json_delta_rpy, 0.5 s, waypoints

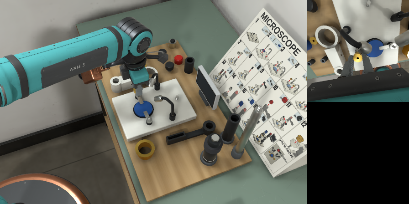R 516 319 84, 0 0 -100, 22 -97 0, 24. Camera 488 -284 864, 8 57 -82, 99 -14 -1

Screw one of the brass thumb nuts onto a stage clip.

{"arm": {"position": {"x": -0.1, "y": 0.0, "z": -7.2}, "grip": 0.00}}
